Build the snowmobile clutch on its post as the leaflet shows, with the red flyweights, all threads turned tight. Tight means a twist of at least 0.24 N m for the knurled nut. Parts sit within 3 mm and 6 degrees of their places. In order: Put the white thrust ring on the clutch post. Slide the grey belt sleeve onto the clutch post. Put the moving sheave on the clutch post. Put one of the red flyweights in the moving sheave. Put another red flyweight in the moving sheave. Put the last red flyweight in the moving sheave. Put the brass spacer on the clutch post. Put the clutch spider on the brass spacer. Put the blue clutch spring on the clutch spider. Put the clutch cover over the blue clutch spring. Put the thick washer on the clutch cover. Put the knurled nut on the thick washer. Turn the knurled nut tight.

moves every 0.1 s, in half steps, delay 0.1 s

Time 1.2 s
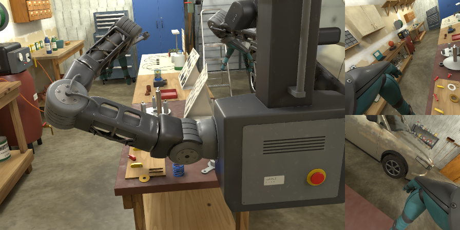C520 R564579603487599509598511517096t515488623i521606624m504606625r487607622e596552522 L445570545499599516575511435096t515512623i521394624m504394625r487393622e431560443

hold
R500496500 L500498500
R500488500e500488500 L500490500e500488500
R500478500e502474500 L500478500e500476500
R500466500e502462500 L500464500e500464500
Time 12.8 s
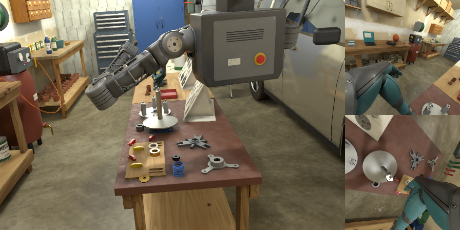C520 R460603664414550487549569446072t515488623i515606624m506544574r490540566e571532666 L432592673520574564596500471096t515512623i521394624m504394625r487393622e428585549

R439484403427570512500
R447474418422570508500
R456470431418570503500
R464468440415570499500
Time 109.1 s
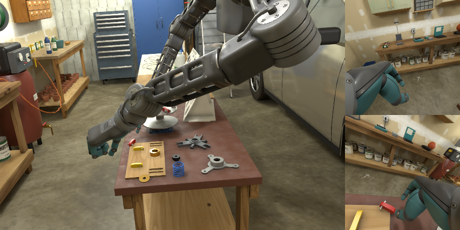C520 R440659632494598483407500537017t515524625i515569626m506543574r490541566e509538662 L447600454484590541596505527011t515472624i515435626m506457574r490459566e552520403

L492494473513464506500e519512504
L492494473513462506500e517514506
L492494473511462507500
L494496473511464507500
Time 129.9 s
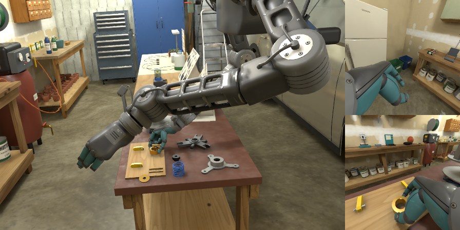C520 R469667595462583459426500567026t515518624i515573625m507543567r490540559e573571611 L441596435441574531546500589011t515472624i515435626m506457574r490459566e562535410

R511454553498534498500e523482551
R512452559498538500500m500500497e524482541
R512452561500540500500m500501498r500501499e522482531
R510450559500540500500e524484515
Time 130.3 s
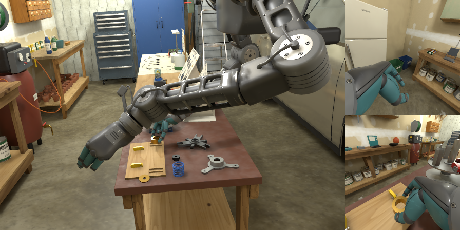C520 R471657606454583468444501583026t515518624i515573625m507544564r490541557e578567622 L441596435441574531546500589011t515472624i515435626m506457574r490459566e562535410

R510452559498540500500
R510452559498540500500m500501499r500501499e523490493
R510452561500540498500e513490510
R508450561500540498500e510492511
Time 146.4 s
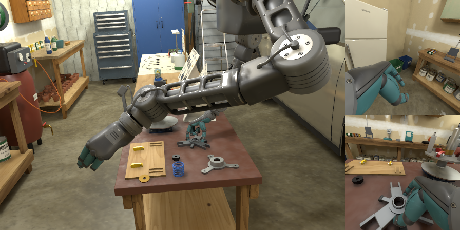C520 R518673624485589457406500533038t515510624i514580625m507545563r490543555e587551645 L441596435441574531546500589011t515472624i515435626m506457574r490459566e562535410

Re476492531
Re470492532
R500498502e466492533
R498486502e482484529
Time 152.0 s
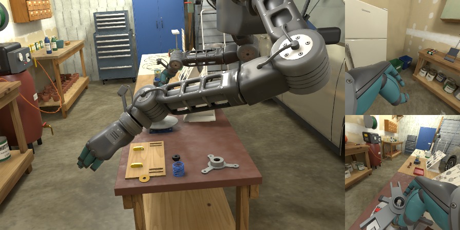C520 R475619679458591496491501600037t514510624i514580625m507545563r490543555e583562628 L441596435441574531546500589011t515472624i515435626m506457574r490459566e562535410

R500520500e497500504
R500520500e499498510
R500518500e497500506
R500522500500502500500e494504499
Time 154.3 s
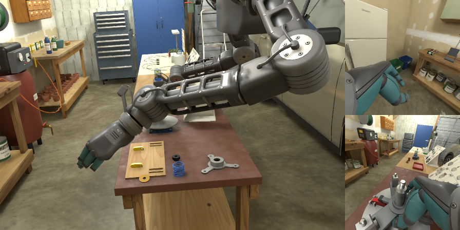C520 R475636679458591497496501600048t515504624i515590625m507544573r490541565e579565627 L441596435441574531546500589011t515472624i515435626m506457574r490459566e562535410

R500476500t500501500
R500454500t500502500
R500430500
R500414500e525480521
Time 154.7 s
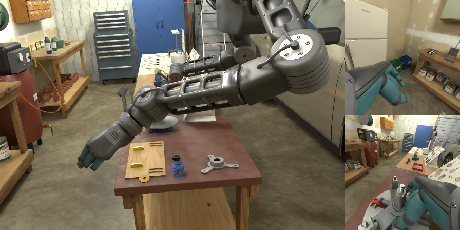C520 R475632678458591498496501600048t515504624i515589625m507544574r490540566e580564628 L441596435441574531546500589011t515472624i515435626m506457574r490459566e562535410

R501402496500498500500e526476525
R502398488500494500500e529476522
R510422454498486502500e539474507
R518454423499478504500e552468493
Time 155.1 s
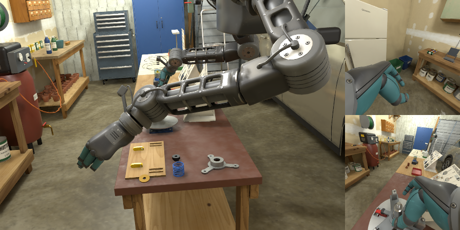C520 R475613677458591497494501600047t515505624i515589625m507544574r490540566e585560631 L441596435441574531546500589011t515472624i515435626m506457574r490459566e562535410

R523490400499470504500
R522512394497468506500
R522522394497468506500e550468479
R524524394497468506500e544460500
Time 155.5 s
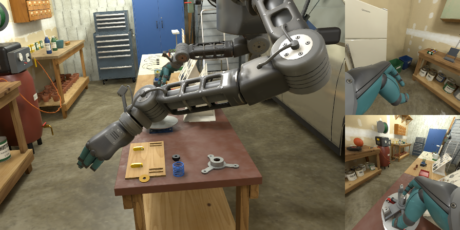C520 R479608659457589488476501597047t515505624i515589625m507544574r490540566e596554628 L441596435441574531546500589011t515472624i515435626m506457574r490459566e562535410

R524524396499466506500e536458511
R524524394497466504500e531466502
R524528394497466504500e525478491
R522532394497468504500e518486485
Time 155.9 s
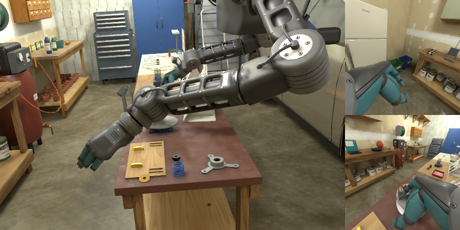C520 R484613637457587477454501589047t515505624i515589625m507544574r490540566e604546627 L441596435441574531546500589011t515472624i515435626m506457574r490459566e562535410

R523538398497468504500e510490499
R521544402495466505500e501494510
R522554406495466505500e492502515
R520558409495468505500e487510508
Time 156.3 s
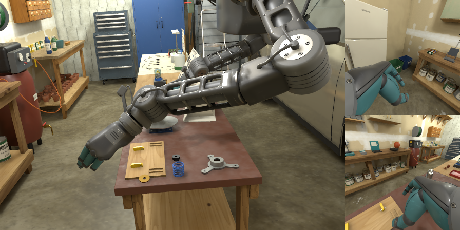C520 R488620615461585466435501576047t515505624i515589625m507544574r490540566e606544626 L441596435441574531546500589011t515472624i515435626m506457574r490459566e562535410

R518560409494468503500e482518500
R518562411494468503500e479524497
R516562411494466503500e475528497
R518562411494466503500e471532498
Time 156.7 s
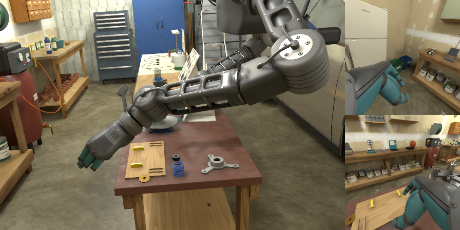C520 R491631598467583456421501561047t515505624i515589625m507544574r490540566e603548626 L441596435441574531546500589011t515472624i515435626m506457574r490459566e562535410

R518562411494468503500e467532496
R518562411496468503500e463534493
R519562413496468503500
R517560415494470503500
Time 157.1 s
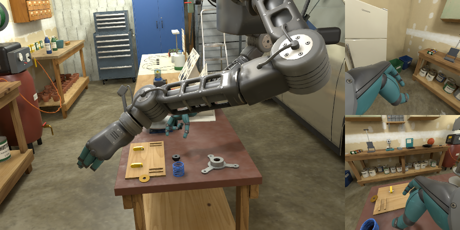C520 R496645577477581446408500539047t515505624i515589625m507544574r490540566e597555624 L441596435441574531546500589011t515472624i515435626m506457574r490459566e562535410

R515548431496474501500
R509534450498480500500
R505518477
hold
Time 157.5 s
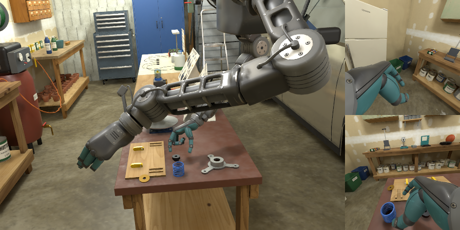C520 R499655562487579440402500521047t515505624i515589625m507544574r490540566e589561621 L441596435441574531546500589011t515472624i515435626m506457574r490459566e562535410

hold
hold
hold
hold
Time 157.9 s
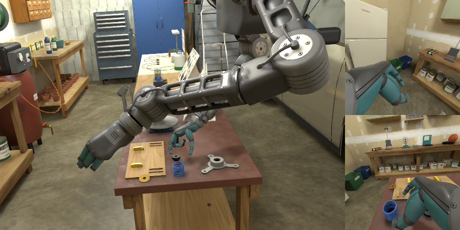C520 R499656561488579440402500520047t515505624i515589625m507544574r490540566e589561621 L441596435441574531546500589011t515472624i515435626m506457574r490459566e562535410

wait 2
R493514479498500500500i500499500
R486526459t500507500i500492500r500500499
R483534448t500504500i500496500r500500501
R486534455t500510500i500490500m500500499r500500499
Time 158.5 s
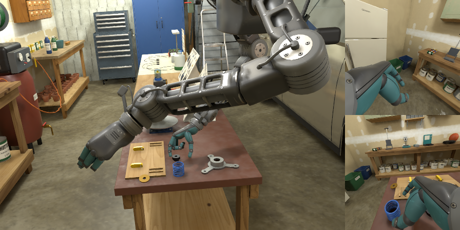C520 R498659557488579439402500520044t515506624i515586625m507544574r490540566e587563617 L441596435441574531546500589011t515472624i515435626m506457574r490459566e562535410

R492532471t500499500i500502500m500500501r500500501
R496526482i500503500
R499516494t500496500
hold
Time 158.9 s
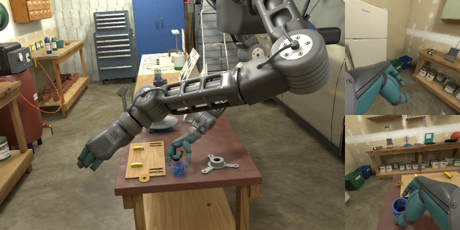C520 R496665550488579439402500520039t515510624i515584625m507544574r490540566e583567607 L441596435441574531546500589011t515472624i515435626m506457574r490459566e562535410

hold
hold
Rt500505500i500495500
hold
Rt500505500i500495500
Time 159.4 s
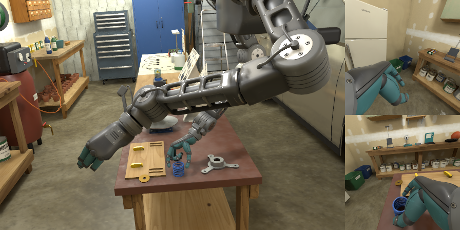C520 R496666550488579439402500520040t515509624i515584625m507544575r490540567e583567606 L441596435441574531546500589011t515472624i515435626m506457574r490459566e562535410

Rt500504500i500495500
Ri500495500
Rt500503500i500495500
Rt500504500i500495500
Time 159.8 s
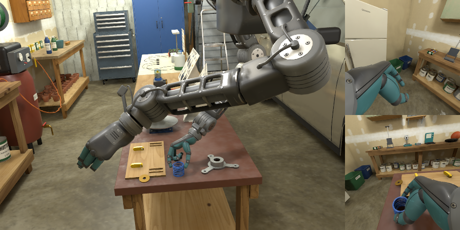C520 R496666550488579439402500520031t515515624i515577625m507544575r490540567e583567606 L441596435441574531546500589011t515472624i515435626m506457574r490459566e562535410

Rt500503500i500497500r500500499
Rt501509499i501491499m500500497r500500497
Rt501516497i502484496
Rt501517497i502483496m500500497r500500497
Rt501519497i502482496m500500497r500500497
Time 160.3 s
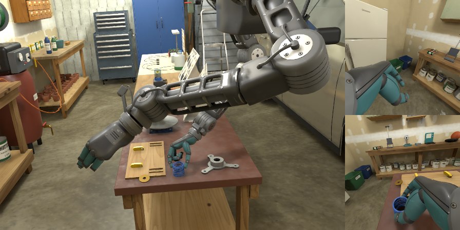C520 R496666550488579439402500520027t515517624i515574625m507544572r490540564e583567606 L441596435441574531546500589011t515472624i515435626m506457574r490459566e562535410

Rm500500497r500500497
Rm500500497r500500497
Rm500500497r500500497
hold
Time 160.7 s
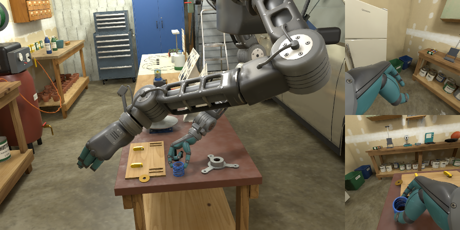C520 R496666550488579439402500520027t515517624i516574625m507544568r490540560e583567606 L441596435441574531546500589011t515472624i515435626m506457574r490459566e562535410

R498500500m500500497r500501498
hold
Rm500500497r500501498
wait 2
R498482502m500501499r500502499
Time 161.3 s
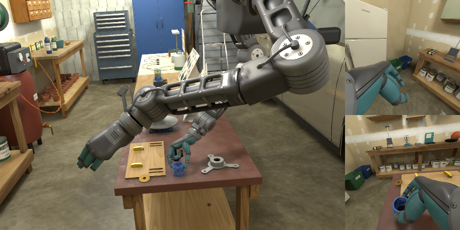C520 R496666550488579439402500520027t515517624i516574625m507544563r490542556e582567606 L441596435441574531546500589011t515472624i515435626m506457574r490459566e562535410

R500464512500502500500
R497454541500512500500
R497456571500522500500
R494456592500528500500
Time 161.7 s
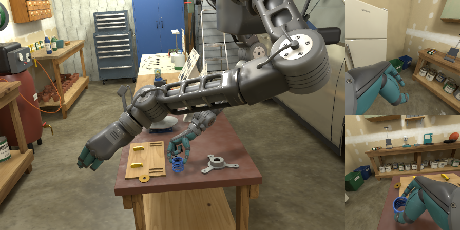C520 R495660554486579440403500523027t515517624i516574625m507545562r490544555e586565611 L441596435441574531546500589011t515472624i515435626m506457574r490459566e562535410

R493454598500528502500
R491452600500530502500
R493454598500530500500
R493454598500530500500
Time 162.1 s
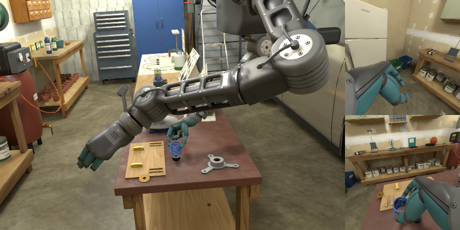C520 R494652571476579443408500539027t515517624i516574625m507545562r490544555e596558613 L441596435441574531546500589011t515472624i515435626m506457574r490459566e562535410

R493454600500530500500e531472508
R493454598500530502500e529472508
R491454600500530502500e525474507
R491452598500530500500e521476503
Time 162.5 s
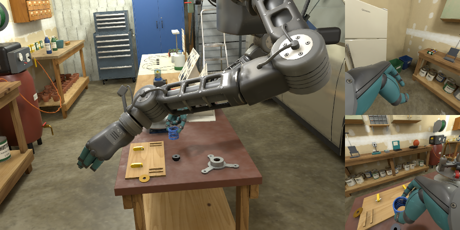C520 R492641594463579451420500560027t515517624i516574625m507545562r490544555e602552615 L441596435441574531546500589011t515472624i515435626m506457574r490459566e562535410

R491452598500530500500e519480504
R493454598500530500500e515482506
R493454598500530500500t503518496e511484509
R493454598500530500500e509486509
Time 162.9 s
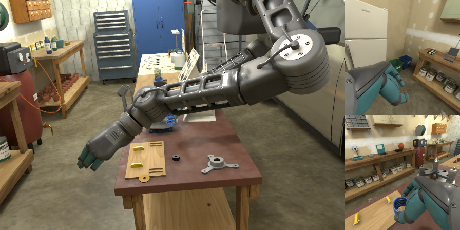C520 R490631615453578459435500576027t515517624i516574625m507545562r490544555e606547617 L441596435441574531546500589011t515472624i515435626m506457574r490459566e562535410

R491454598502530500500e506490511
R491454598502530500500e504494514
R491452598500530502500e500496516
R491452598500530502500
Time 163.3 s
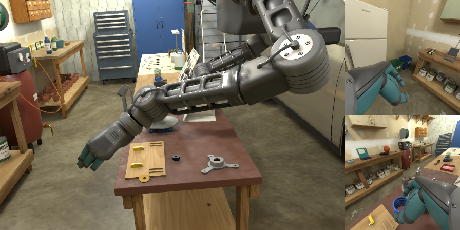C520 R489622635446579470452500588027t516517624i516574625m507545562r490544555e608545620 L441596435441574531546500589011t515472624i515435626m506457574r490459566e562535410

R491452600502530500500
R489454598502530500500
R491454598500530500500e485504526
R491454596500530500500e484504530
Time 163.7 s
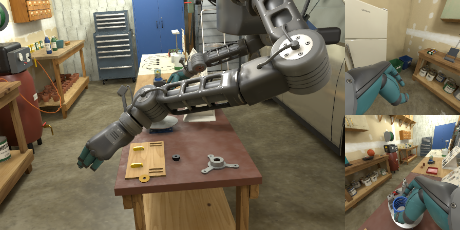C520 R487612656441579483471500596027t516517624i516574625m507545562r490544555e607545624 L441596435441574531546500589011t515472624i515435626m506457574r490459566e562535410

R490454594500528500500e482506531
R492464576500524500500e483510521
R495474555502516500500e486508516
R498486529502508500500
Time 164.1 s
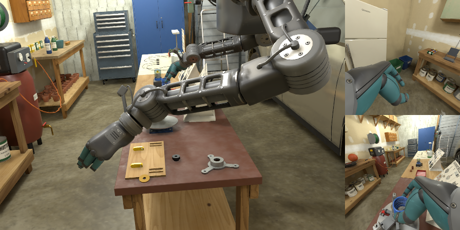C520 R485603675438578494490500600027t516517624i516574625m507545562r490544555e603546630 L441596435441574531546500589011t515472624i515435626m506457574r490459566e562535410

hold
R500498500500502500500t500518497
hold
R500500500
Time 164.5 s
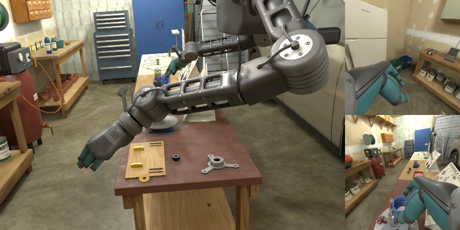C520 R485602679438579497494500600027t516517624i516574625m507545562r490544555e602546632 L441596435441574531546500589011t515472624i515435626m506457574r490459566e562535410

hold
hold
hold
hold
R476500499
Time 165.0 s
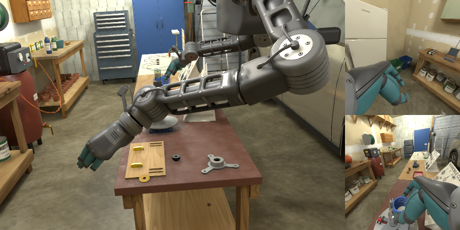C520 R485602679438579497494500600027t515517624i516574625m507545562r490544555e602547631 L441596435441574531546500589011t515472624i515435626m506457574r490459566e562535410

R453502498
R439506498e452532521
R447516499e454528518
R468532500
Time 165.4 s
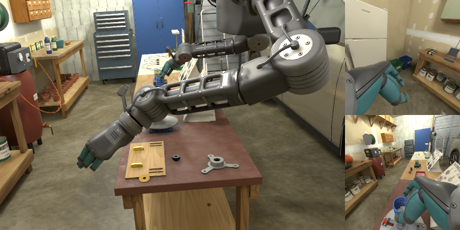C520 R476603679438578497494500600027t515517624i516574625m507545562r490544555e596551634 L441596435441574531546500589011t515472624i515435626m506457574r490459566e562535410

R486548500t503518497
R500558500
R502558500
R502554500e488516485
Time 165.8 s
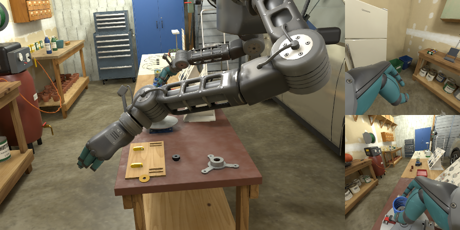C520 R473613679438579497494500600027t516517624i516574625m507545562r490544555e590556632 L441596435441574531546500589011t515472624i515435626m506457574r490459566e562535410

R500548500e488514489
R500536500e489510491
R500524500
R502518500
